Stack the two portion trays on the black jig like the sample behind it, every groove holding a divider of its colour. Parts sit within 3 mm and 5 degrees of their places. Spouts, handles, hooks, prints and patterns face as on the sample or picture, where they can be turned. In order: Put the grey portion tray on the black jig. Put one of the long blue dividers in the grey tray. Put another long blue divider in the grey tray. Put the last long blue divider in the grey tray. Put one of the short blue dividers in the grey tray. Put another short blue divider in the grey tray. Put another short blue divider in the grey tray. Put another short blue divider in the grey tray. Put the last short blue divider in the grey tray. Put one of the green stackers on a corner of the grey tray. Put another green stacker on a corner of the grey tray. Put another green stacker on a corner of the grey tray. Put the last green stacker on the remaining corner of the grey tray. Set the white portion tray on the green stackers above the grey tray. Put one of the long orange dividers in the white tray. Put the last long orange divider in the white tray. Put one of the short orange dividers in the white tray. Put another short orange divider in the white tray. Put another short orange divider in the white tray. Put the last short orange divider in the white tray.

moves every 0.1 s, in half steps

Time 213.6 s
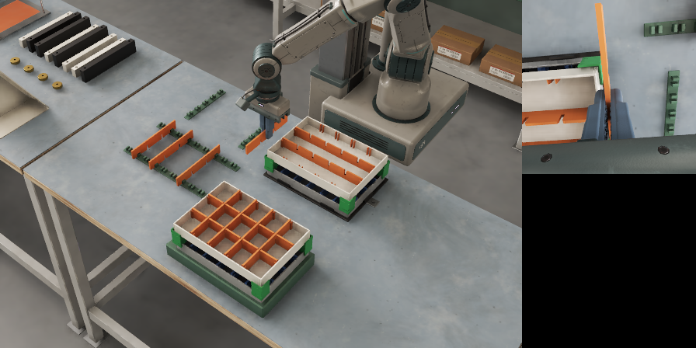C545 R500809597501600499422501562003e572700601

R601478514502500501500e581454560
R590482513e569462563
R570500509e545476548
R546516506e520490526
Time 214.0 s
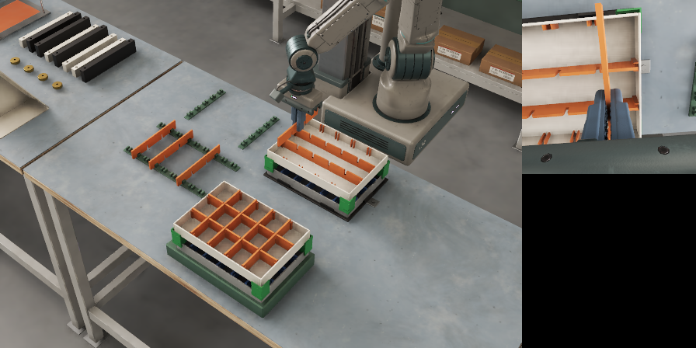C545 R519806600500600500422500562003e586692614

R523522503
R509520500
R500514500
R498508499
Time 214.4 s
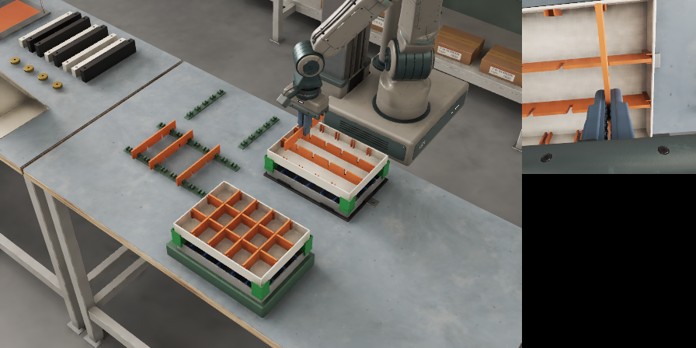C545 R522810601500600500422500562003e586692613

hold
hold
hold
R501506498
R499512497
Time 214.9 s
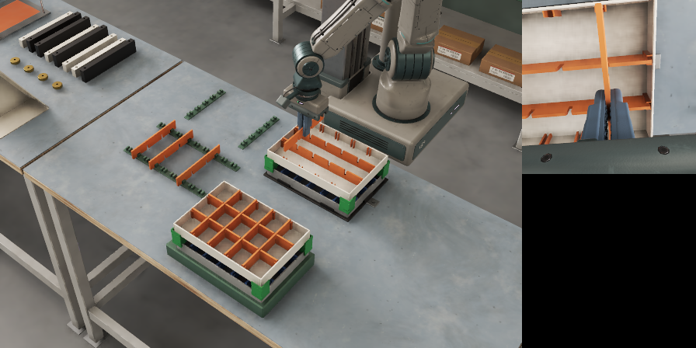C545 R522811600500600500422500562003e585693613

R499516497
R500516500
R502516501
R500516500
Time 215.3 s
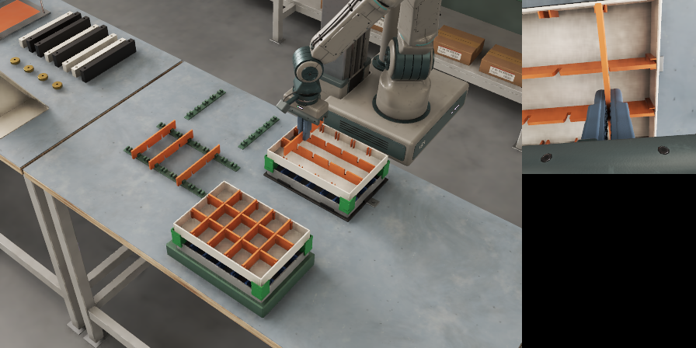C545 R522814600500600500422500562003e584694610

R498520499
R500522500
R500524500
R500522500
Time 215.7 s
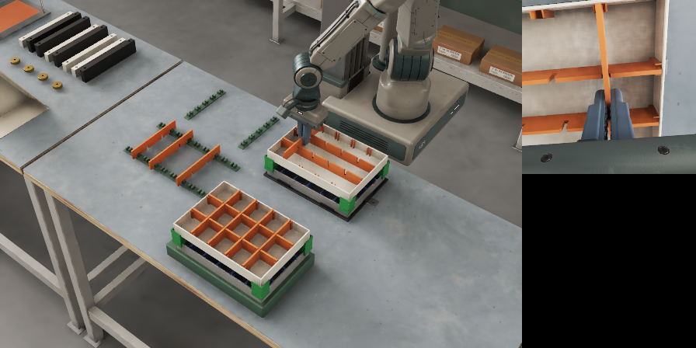C545 R522818600500600500422500562003e581696606

R500518500
R503514499
hold
R500502500
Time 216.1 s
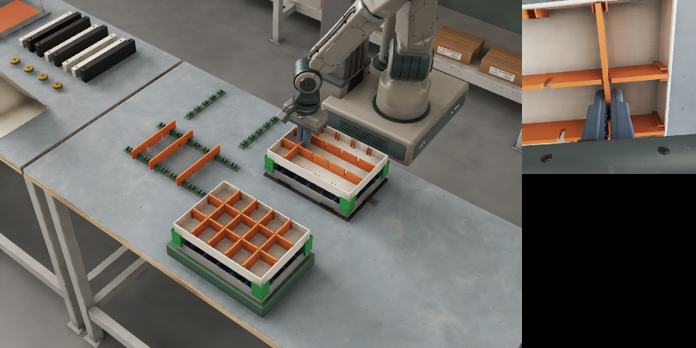C545 R522822600500600500422500562003e580697605

hold
hold
R500500500500500500517
hold
hold
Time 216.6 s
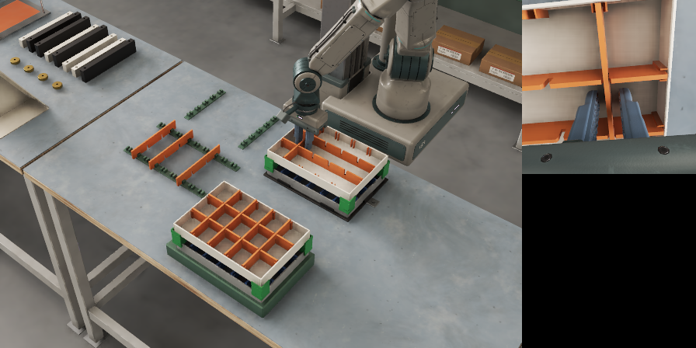C545 R522822600500600500422500562020e580697604

hold
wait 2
R500492500
R500480500
R500460500
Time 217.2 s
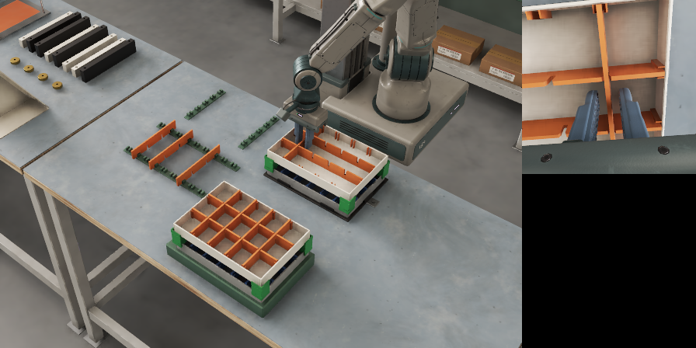C545 R522819600500600500422500562020e581696606

R496446500
R482450500
R464462500
R438482497
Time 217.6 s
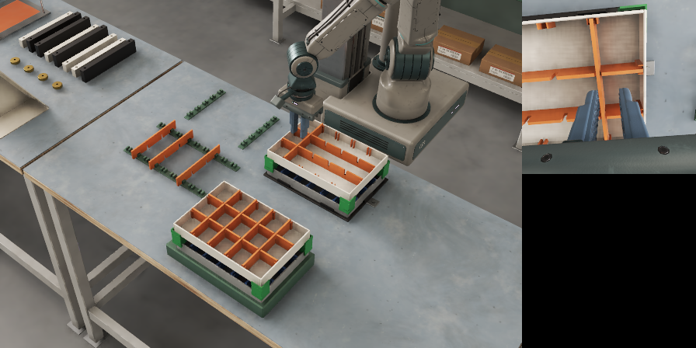C545 R517809600500600500422500562020e583694611

R419498496
R403510495
R396510496
R394510497e423550453
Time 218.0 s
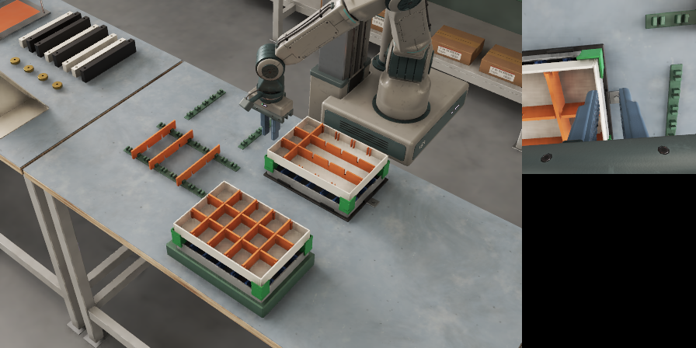C545 R497811599501600500422501562020e570701601

R394510497e424552461
R394510497
R394508497
R394508497
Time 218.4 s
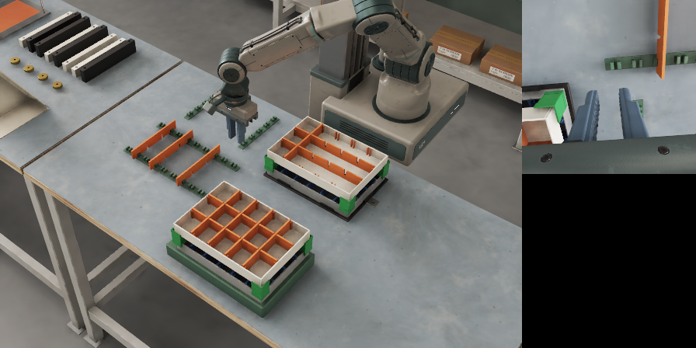C545 R474813597501600500422501562020e554712594

R396510496
R401518496
R411526497
R434540497
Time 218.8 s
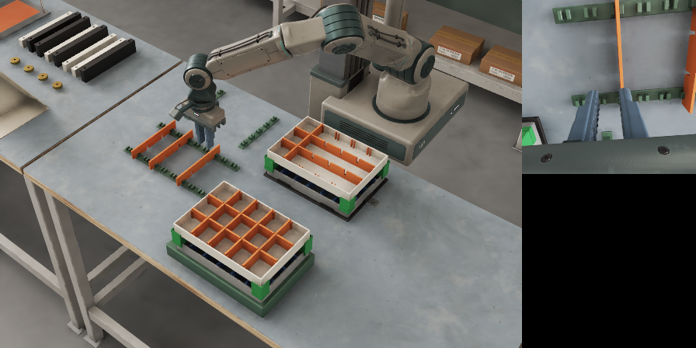C545 R457817596501600500422501562020e538725593

R458550499
R480546499
R492532498
R498516499
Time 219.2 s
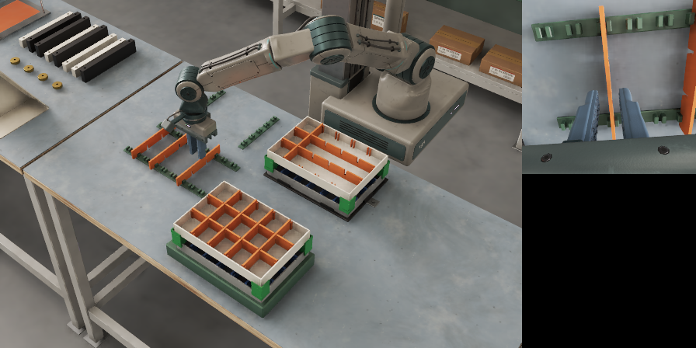C545 R451826596501600500422501562020e531732593

R500508500
hold
hold
hold
R500506500
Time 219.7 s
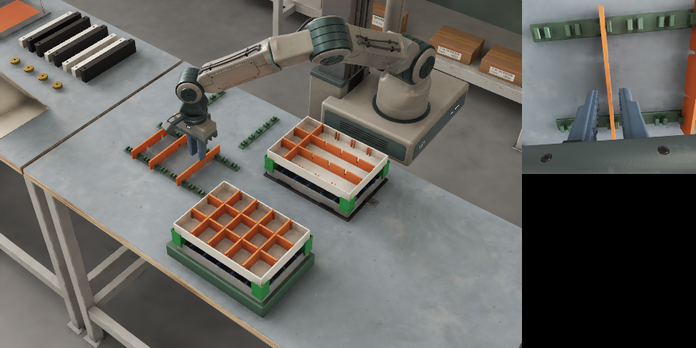C545 R451827596501600500422501562020e531732593

R503514499
R503524499499500497500e493516492
R502532496
R501536498
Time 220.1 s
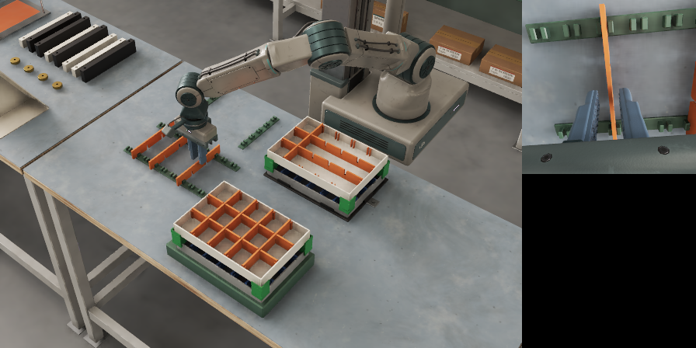C545 R451831596502600499422502562020e530735592

R500536500
R502528501
R500520500
hold
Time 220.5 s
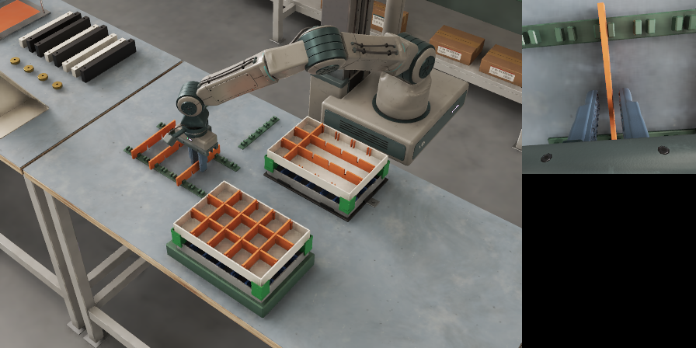C545 R451837596502600499422502562020e528738591

hold
hold
R500500500500500500480
hold
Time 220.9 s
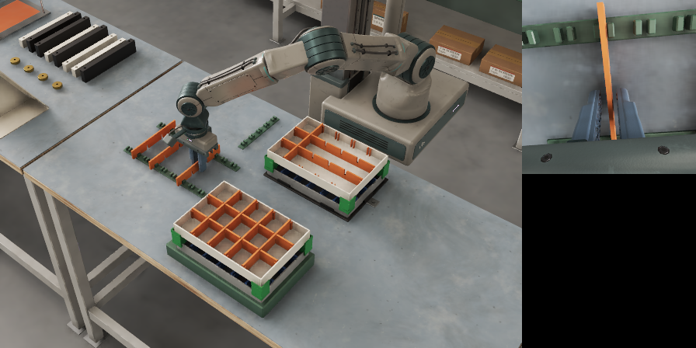C545 R451837596502600499422502562004e528738591

hold
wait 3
R501494498
R503486499
R503476499
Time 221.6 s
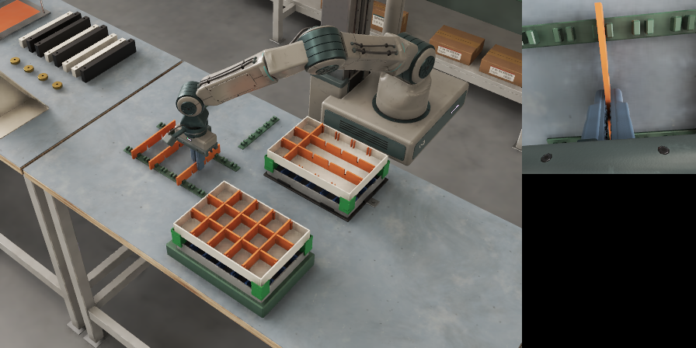C545 R451837596502600499422502562003e528737591

R503470499
R504456497
R507442499
R527442500
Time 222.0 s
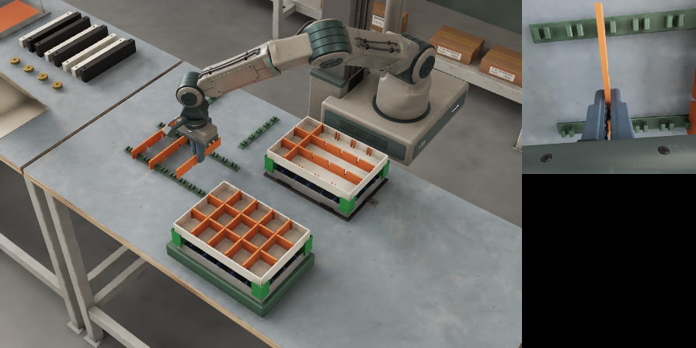C545 R452828595502600499422502562003e531733592

R550450499
R576458497
R592464496e578438493
R601468496e583438496
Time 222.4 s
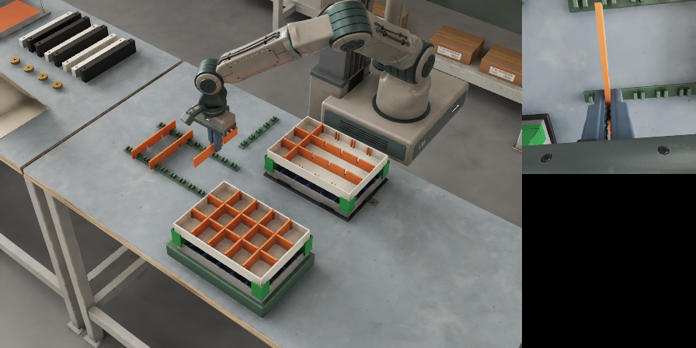C545 R466819595501600499422502562003e544720592

R605470493e586438504
R605470493e588438512
R604470495
R604468495
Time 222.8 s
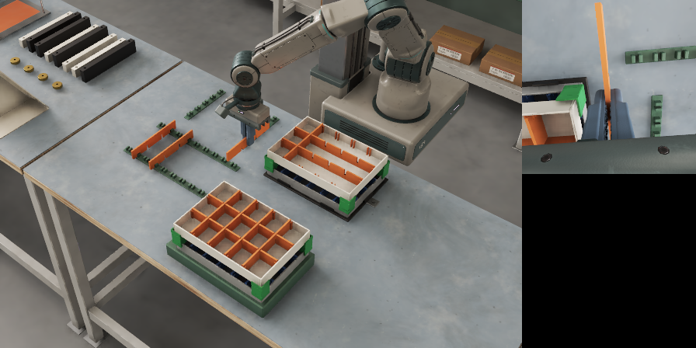C545 R488812594501600499422501562003e562708595

R602468494
R603470492
R605470493502500501500
R602470494
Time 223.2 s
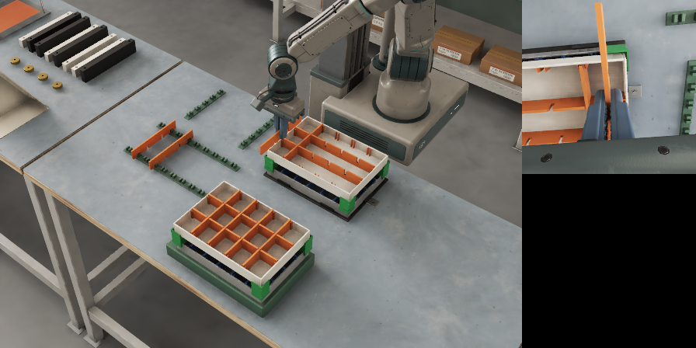C545 R506807593501600499422501562003e580696605

R600472493
R589484494e552470574
R574502496
R551524497
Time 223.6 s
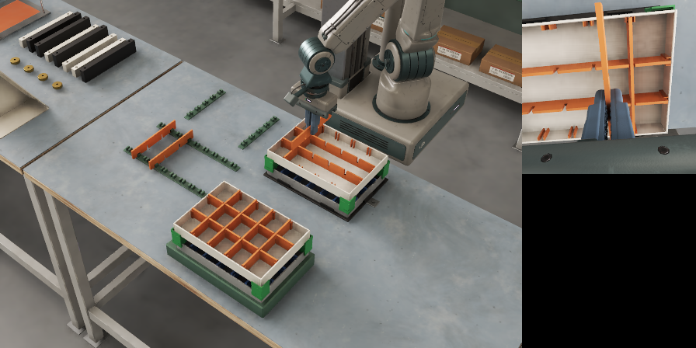C545 R528803593500600500422500562003e591690620

R530538498
R513536497
R504526497
R500514500
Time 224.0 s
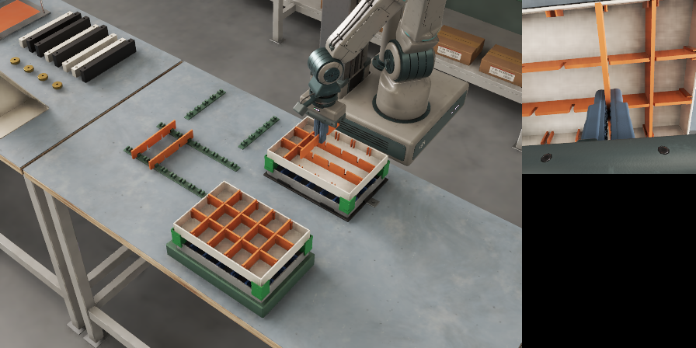C545 R532809593501600500422500562003e591691617

R500506500
hold
hold
R500506500
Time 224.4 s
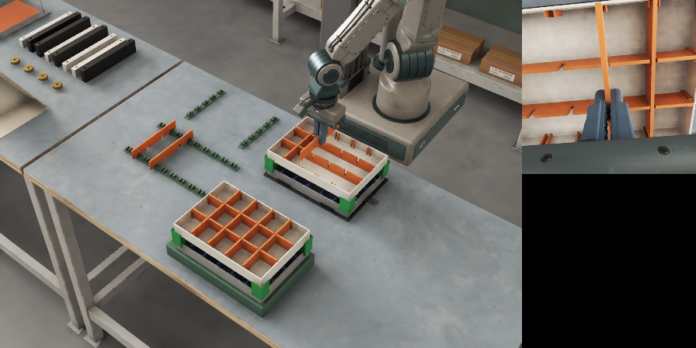C545 R532810592501600500422500562003e591691616

R500514500
R500518500
R498516499
R498516499
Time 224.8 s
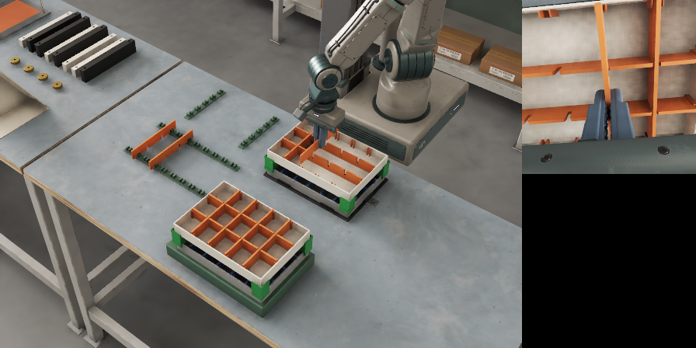C545 R532814592501600500422500562003e590692613

R500516500
R500518500
R500522500
R500524500
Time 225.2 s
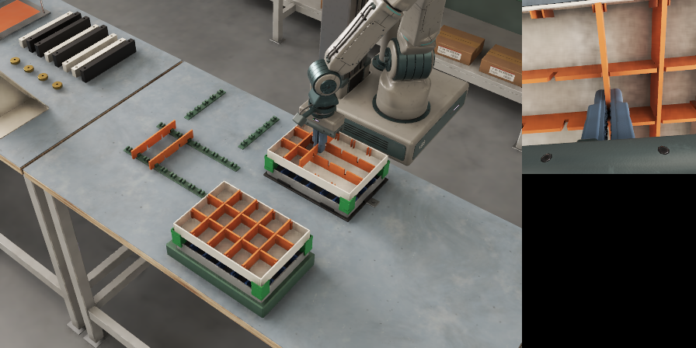C545 R532818592501600500422500562003e588694609

R500524500
R500518500
R502514501
hold
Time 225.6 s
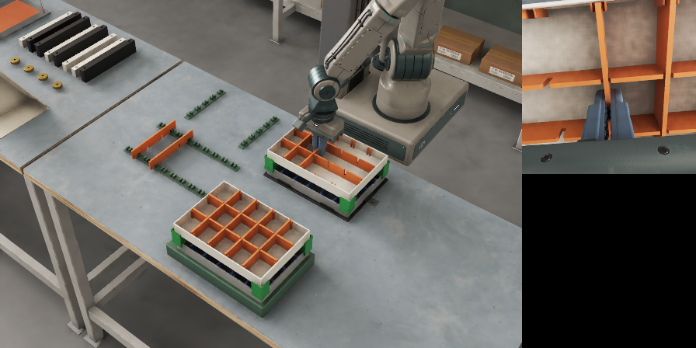C545 R532822592501600500422500562003e586695606

R500502500
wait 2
R501502498500500500517
hold
R500502500
